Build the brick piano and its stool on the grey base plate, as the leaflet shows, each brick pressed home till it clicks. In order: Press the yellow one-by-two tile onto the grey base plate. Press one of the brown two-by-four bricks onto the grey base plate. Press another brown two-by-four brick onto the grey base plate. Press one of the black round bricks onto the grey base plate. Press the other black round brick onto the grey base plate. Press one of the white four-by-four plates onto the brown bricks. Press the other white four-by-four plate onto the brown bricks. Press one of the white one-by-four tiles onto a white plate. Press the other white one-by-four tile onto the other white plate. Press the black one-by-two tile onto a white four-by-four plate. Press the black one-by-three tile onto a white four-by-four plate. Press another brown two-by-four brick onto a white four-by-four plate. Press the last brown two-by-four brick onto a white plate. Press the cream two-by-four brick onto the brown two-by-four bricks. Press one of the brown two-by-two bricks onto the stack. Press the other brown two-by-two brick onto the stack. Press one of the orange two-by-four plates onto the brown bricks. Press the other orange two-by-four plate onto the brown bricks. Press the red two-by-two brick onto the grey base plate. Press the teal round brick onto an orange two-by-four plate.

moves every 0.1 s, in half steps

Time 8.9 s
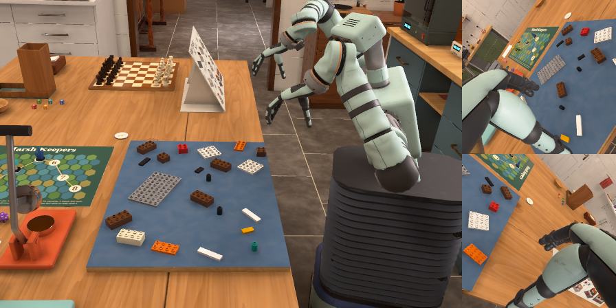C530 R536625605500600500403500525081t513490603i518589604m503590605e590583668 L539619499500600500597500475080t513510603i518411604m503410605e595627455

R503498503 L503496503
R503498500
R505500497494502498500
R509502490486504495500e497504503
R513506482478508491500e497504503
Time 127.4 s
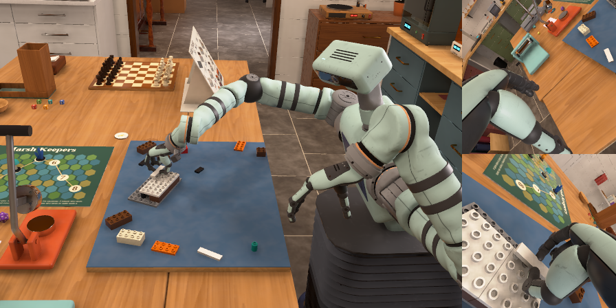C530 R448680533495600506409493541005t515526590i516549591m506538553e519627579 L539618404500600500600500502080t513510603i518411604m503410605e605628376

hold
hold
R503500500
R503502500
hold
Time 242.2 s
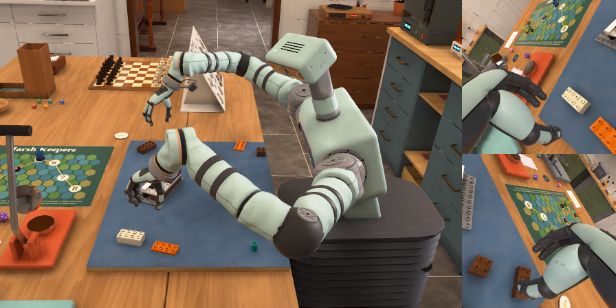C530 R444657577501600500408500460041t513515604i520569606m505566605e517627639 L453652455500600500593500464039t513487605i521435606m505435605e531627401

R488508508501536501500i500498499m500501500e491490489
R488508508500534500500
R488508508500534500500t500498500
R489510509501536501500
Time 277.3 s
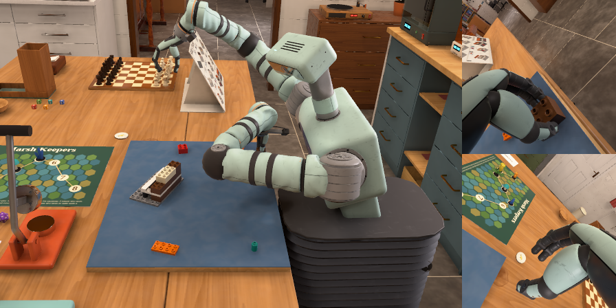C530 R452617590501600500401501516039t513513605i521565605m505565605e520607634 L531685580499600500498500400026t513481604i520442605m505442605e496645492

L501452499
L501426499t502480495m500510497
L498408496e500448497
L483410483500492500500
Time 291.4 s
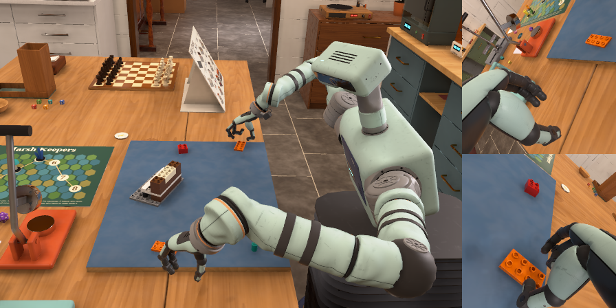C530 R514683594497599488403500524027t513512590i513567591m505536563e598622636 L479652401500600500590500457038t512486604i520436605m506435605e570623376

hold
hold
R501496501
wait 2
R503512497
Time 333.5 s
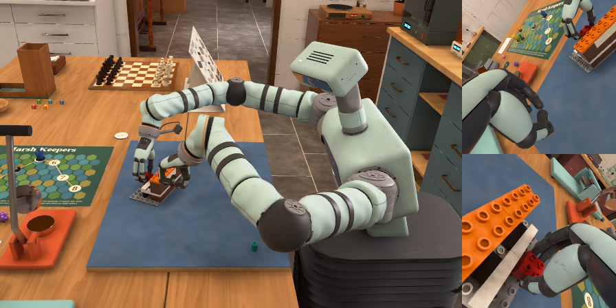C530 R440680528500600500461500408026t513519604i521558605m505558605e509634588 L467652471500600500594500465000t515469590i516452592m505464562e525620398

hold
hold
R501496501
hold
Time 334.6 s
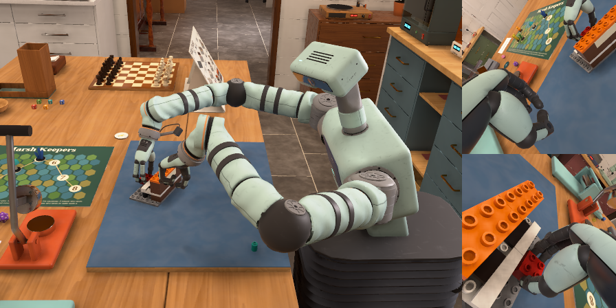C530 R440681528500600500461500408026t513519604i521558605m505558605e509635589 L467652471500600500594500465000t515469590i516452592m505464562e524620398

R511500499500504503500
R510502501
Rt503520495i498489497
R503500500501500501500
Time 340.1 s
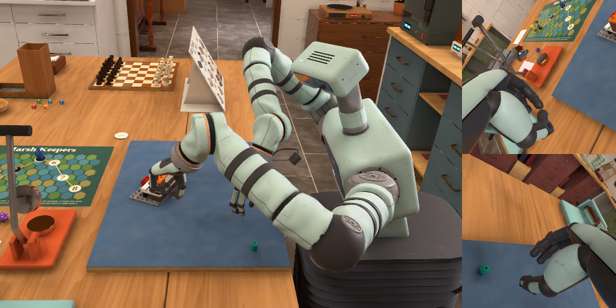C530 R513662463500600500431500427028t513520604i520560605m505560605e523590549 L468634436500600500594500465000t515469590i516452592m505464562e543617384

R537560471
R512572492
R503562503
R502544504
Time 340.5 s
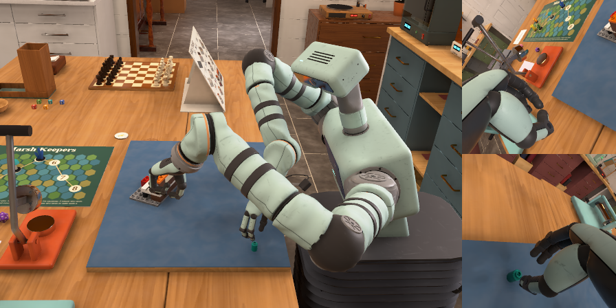C530 R518676458500600500430500429028t513519604i520560605m505560605e521596540 L468634436500600500594500465000t515469590i516452592m505464562e543617384

R503520503
hold
hold
R500498503
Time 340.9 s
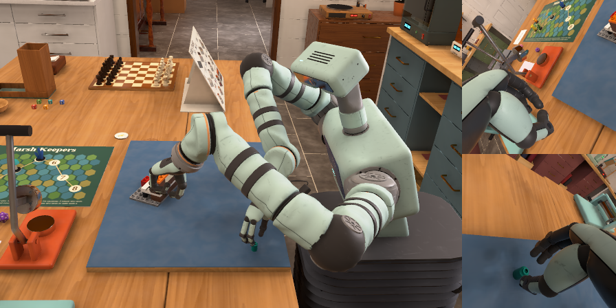C530 R518679458500600500430500428028t513519604i520560605m505560605e520597539 L468634436500600500594500465000t515469590i516452592m505464562e543617384

hold
hold
L502496504
R500498503
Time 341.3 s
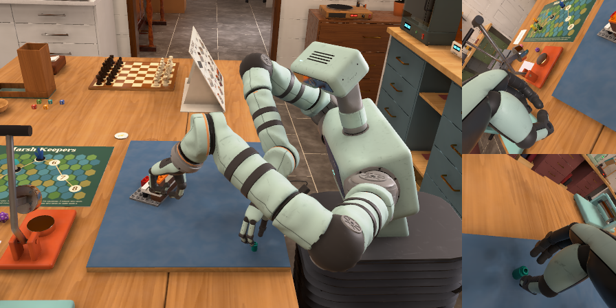C530 R518679459500600500430500428028t513519604i520560605m505560605e520598539 L468634436500600500594500465000t515469590i516452592m505464562e543617384

hold
hold
hold
R503508503 L503496503
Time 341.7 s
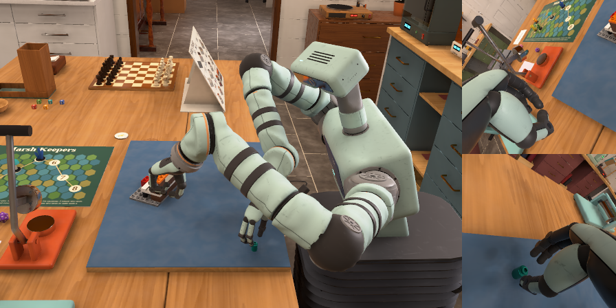C530 R517680459500600500430500429028t513519604i520560605m505560605e520598539 L468634436500600500594500465000t515469590i516452592m505464562e543617384

R503520503
R501522501
R501520501500502503500
R504510501
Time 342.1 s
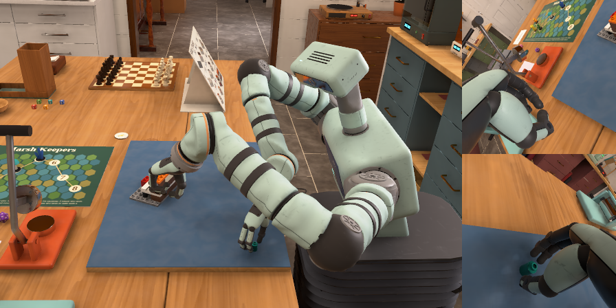C530 R518685459499600500430500429028t513519604i520560605m505560605e519601537 L468634437500600500594500465000t515469590i516452592m505464562e543617384

R504500501500500500500
hold
hold
Rt500502500i500498500m500497500
Rt500505500i500496500m500495500
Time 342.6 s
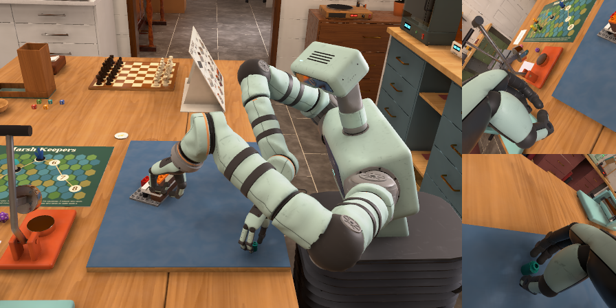C530 R518685459500600500430500429026t513520604i520559605m505558605e519601537 L468634437500600500594500465000t515469590i516452592m505464562e543617384

Ri500496500m500495500
Rt500504500i500495500m500495500
Rt500503500i500495500m500495500
Rt500503500i500495500m500495500
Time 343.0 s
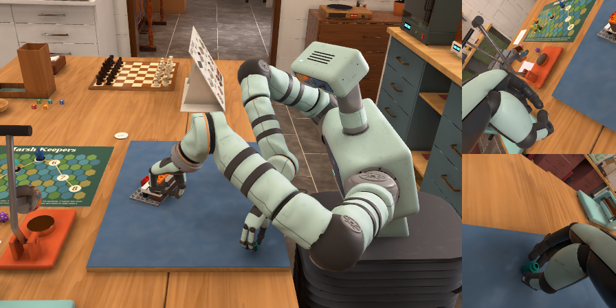C530 R518685459500600500430500429015t513525604i520553605m505552605e519601537 L468634437500600500594500465000t515469590i516452592m505464562e543617384

Rt500503500i500495500m500495500
Rt500504500i500495500m500495500
Rt500499500i500495500m500499500
Rt500503499i500499499m500498498
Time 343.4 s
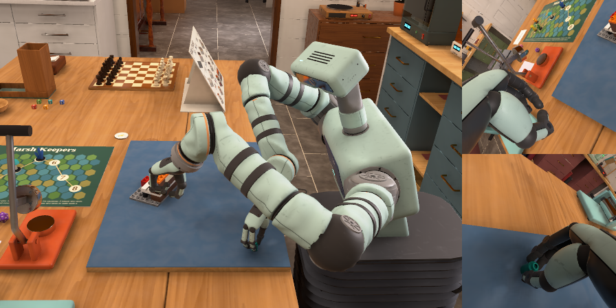C530 R518685459500600500430500429011t513525605i520549606m505549606e519601537 L468634436500600500594500465000t515469590i516452592m505464562e543617384

Rt501509497i499497498m500496497
Rt501514496i499496498m500494497
R503494503t501511497i499496499m500496499
R501476501
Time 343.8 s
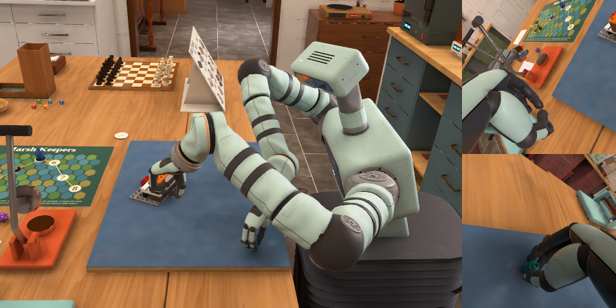C530 R518684459500600500430500429009t513528604i520550605m505549605e519601537 L468634437500600500594500465000t515469590i516452592m505464562e543617384

R501454501i499495498m500495498
R503430503
R502410504
R491406510t501510497m499494497
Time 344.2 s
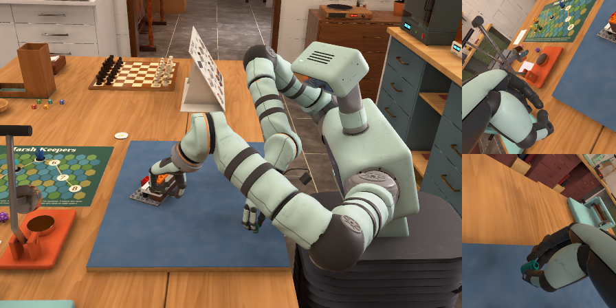C530 R517668459499600500430500429009t513528604i520549605m506549605e522593542 L468634436500600500594500465000t515469590i516452592m505464562e543617384

R479412521t501512496i499494498
R456436541t501513496i498493498m499493497
R432462558
R423478565e479518572
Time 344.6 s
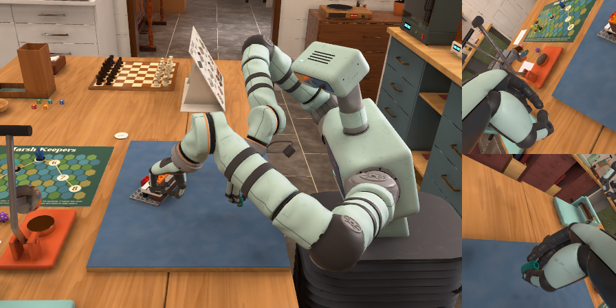C530 R505656469500600500430500429008t513528604i520549605m505548605e522590555 L468634437500600500594500465000t515469590i516452592m505464562e543617384

R422486567e483520568
R424490567
R424492567
R423494568
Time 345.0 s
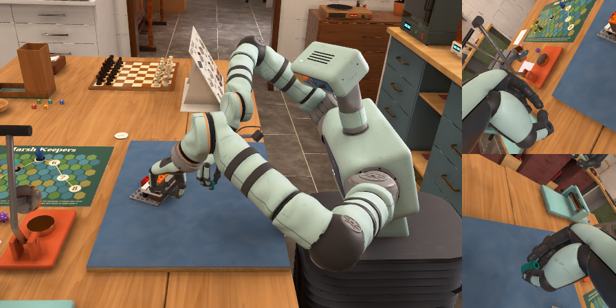C530 R488654484500600500430500429008t513528604i520549605m505548605e518595571 L468634437500600500594500465000t515469590i516452592m505464562e543617384

R423498568
R422500567
R422502567
R423506568
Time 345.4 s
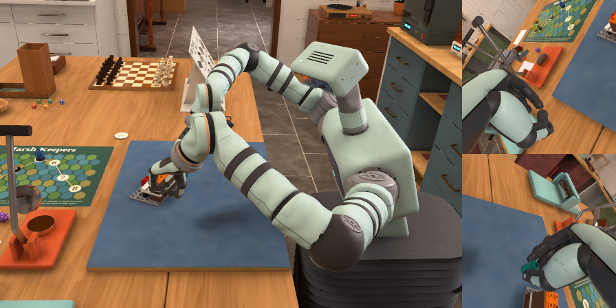C530 R470655498500600500430500429008t513528604i520549605m505548605e516603582 L468634437500600500594500465000t515469590i516452592m505464562e543617384

R426512565
R434516559
R445520550
R462522533t500513495
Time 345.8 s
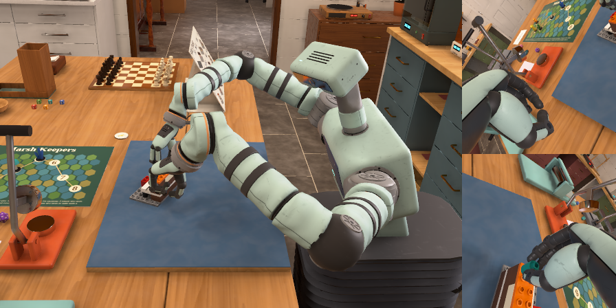C530 R455660510500600500430500429008t513528604i520549605m505548605e514611588 L468634437500600500594500465000t515469590i516452592m505464562e543617384

R481524518
R495514509
hold
R503496500
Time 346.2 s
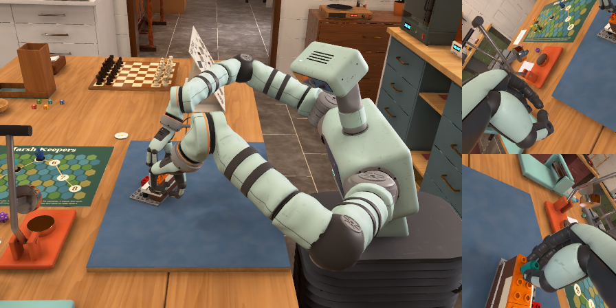C530 R454663512500600500430500429008t513528604i520549605m505548605e513614589 L468634437500600500594500465000t515469590i516452592m505464562e543617384

hold
hold
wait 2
R504496501
hold
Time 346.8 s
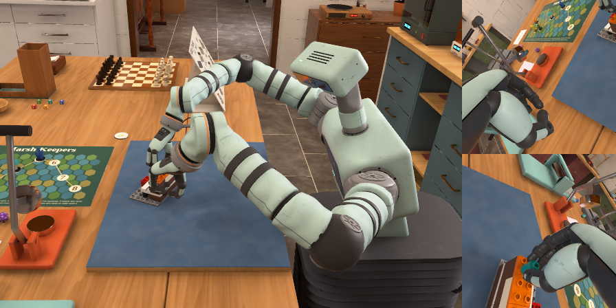C530 R454663512500600500430500429008t513528604i520549605m505548605e513614588 L468634437500600500594500465000t515469590i516452592m505464562e543617384

hold
R503502503495500503500e500502503
R503508503492500506500
R504506501495500503500
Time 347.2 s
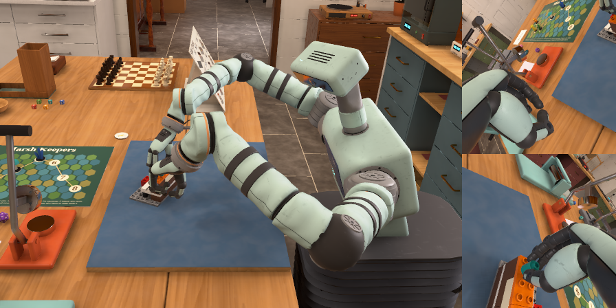C530 R454664512497600497430496429008t513528604i520549605m505548605e514613590 L468634437500600500594500465000t515469590i516452592m505464562e543617384

R503502503
R503500503
hold
R503500500
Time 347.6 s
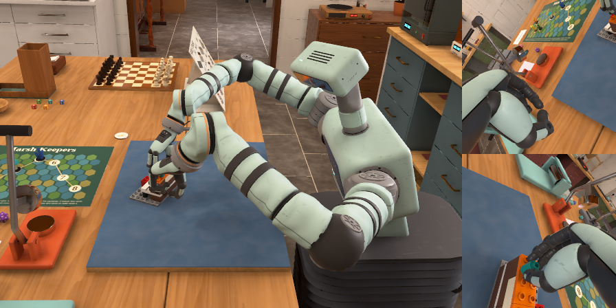C530 R454665512497600496430495429008t513528604i520549605m505548605e514614590 L468634437500600500594500465000t515469590i516452592m505464562e543617384

hold
R501502501
R501504501
R501506501
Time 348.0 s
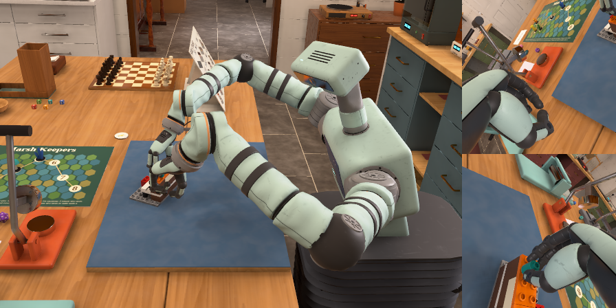C530 R454665512497600496430495429008t513528604i519549605m505548605e514614590 L468634437500600500594500465000t515469590i516452592m505464562e543617384

R501508501
R501512501
R501514501500500500500
Rt499513496i499493497
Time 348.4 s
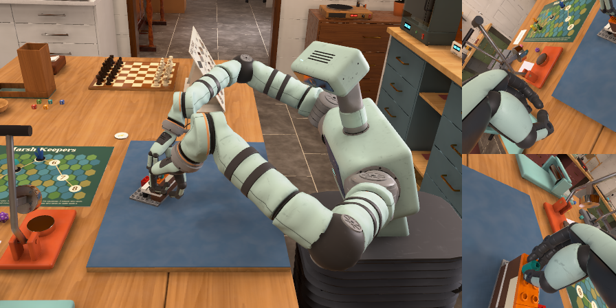C530 R454666512497600496430495429008t512528603i519549605m505548605e514615590 L468634437500600500594500465000t515469590i516452592m505464562e543617384

hold
R503502503
R503498503
hold
hold
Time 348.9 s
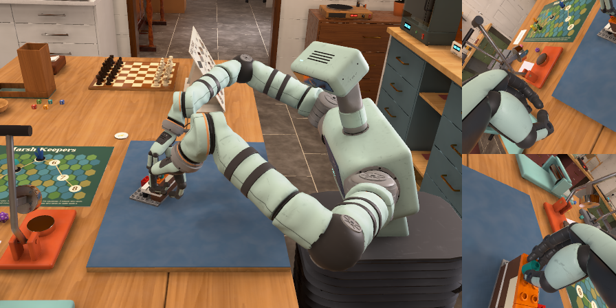C530 R454666512497600496430495429008t512528604i520549605m505548605e514615590 L468634437500600500594500465000t515469590i516452592m505464562e543617384

hold
Rt500506498i499496499m500497499 Lt500506501i499494500
Rt500499500i500499500m500499500 Lt499511501i498489500
Ri500501500m500501500 Lt499515501i498484500
Rt500498500i500501500m500502500 Lt497515500i498486500
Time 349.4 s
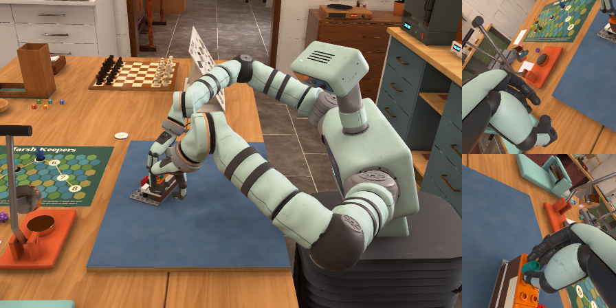C530 R454666512497600496430495429010t512527604i520550605m505549606e514615590 L468634437500600500594500465013t514479591i514442592m505464562e543617384

Rt500498500i500502500m500502500
Rt500497500i500503500m500503500 Lt499505499
Rt500492500i500510499m500512499
Rt501486501i500514500m500516500
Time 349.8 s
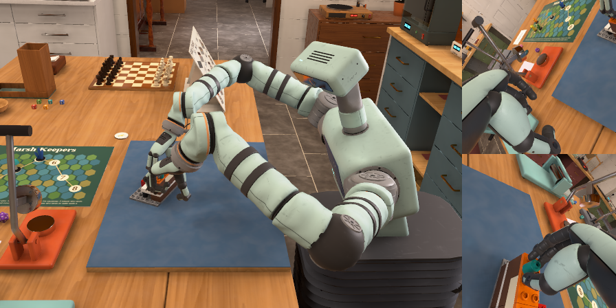C530 R454666512497600496430495429019t512523604i520554605m505554605e514615590 L468634437500600500594500465027t513488590i513433592m505464562e543617384

Rt501486501i500515501m500516500 Lt500501500
Ri500510500
R503496500t500495500i500505500m501504500
hold
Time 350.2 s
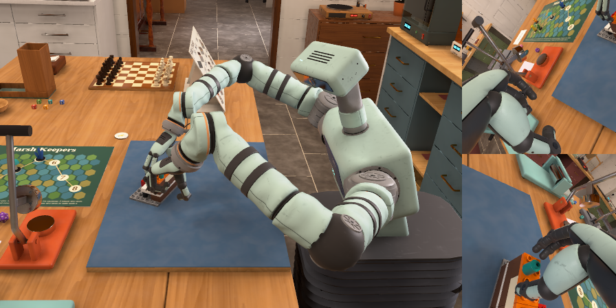C530 R454666512497600496430495429047t513510605i520569605m505569605e514615590 L468634437500600500594500465028t513489590i513433592m505464562e543617384

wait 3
R503496503
hold
R501494501
R501486501
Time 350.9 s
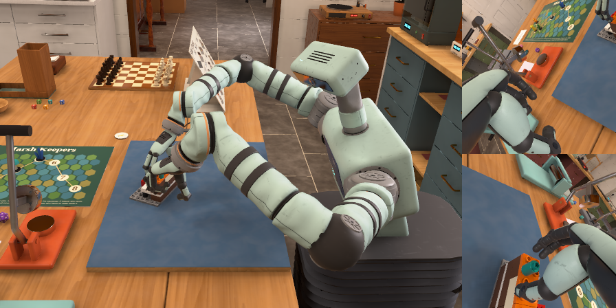C530 R454666512497600496430495429048t513509605i520570605m506569605e514615590 L468634437500600500594500465028t513489590i513433592m505464562e543617384

R503472503
R509452508
R517432517
R531436538
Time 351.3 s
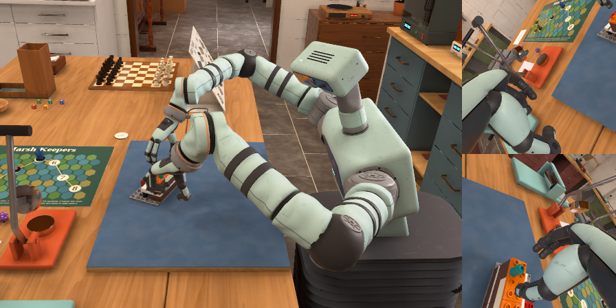C530 R456654514497600496430495429048t513509605i520570605m506569605e516611592 L468634436500600500594500465028t513489590i513433592m505464562e543617384

R548454564501500499500
R558470579503500497500
R560480583503500497500
R560488583503500497500e561496567
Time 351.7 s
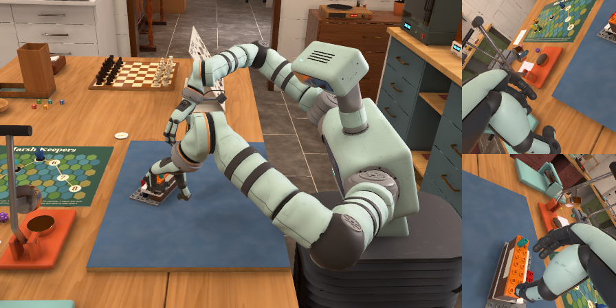C530 R468649531497600497429496429048t513509605i520570605m506569605e527608607 L468634437500600500594500465028t513489590i513433592m505464562e543617384

R563494583504500496500
R563498580
R560504577
R551510567503498497500
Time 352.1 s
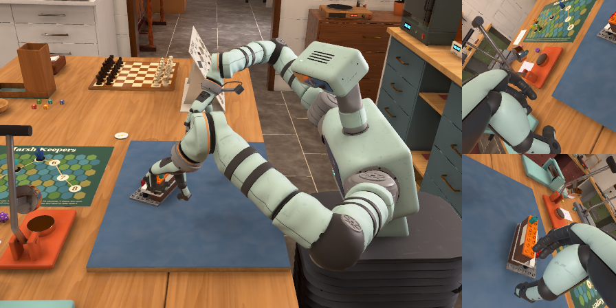C530 R481649549498600499429498429048t513509605i520570605m506569605e543609622 L468634437500600500594500465028t513489590i513433592m505464562e543617384

R537514549
R522514530501500496500
R511506512
R503500503501500499500
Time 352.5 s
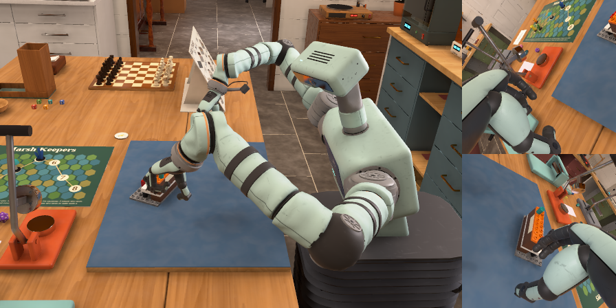C530 R485652554500600499430499429048t513509605i520570605m506569605e550612626 L468634437500600500594500465028t513489590i513433592m505464562e543617384

hold
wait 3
L503496500
L504496498
hold
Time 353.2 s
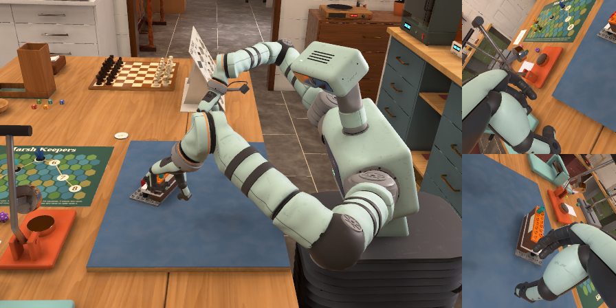C530 R485652554500600500430500429048t513509605i520570605m506569605e550612626 L468634437500600500594500465028t513489590i513433592m505464562e543617384

hold
hold
hold
hold
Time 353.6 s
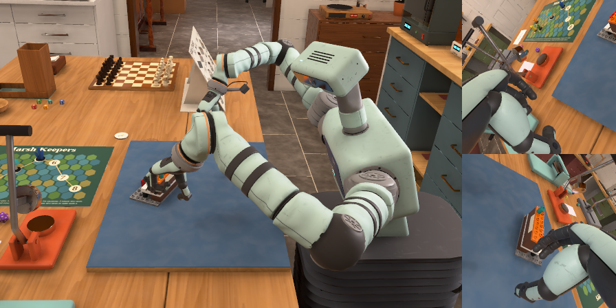C530 R485652554500600500430500429048t513509605i520570605m506569605e550612626 L468634437500600500594500465028t513489590i513433592m505464562e543617384

hold
hold
hold
hold
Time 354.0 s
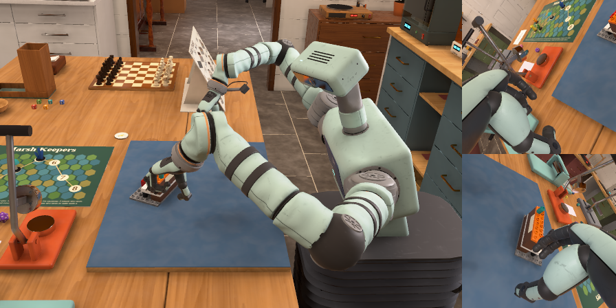C530 R485652554500600500430500429048t513509605i520570605m506569605e550612626 L468634437500600500594500465028t513489590i513433592m505464562e543617384

done
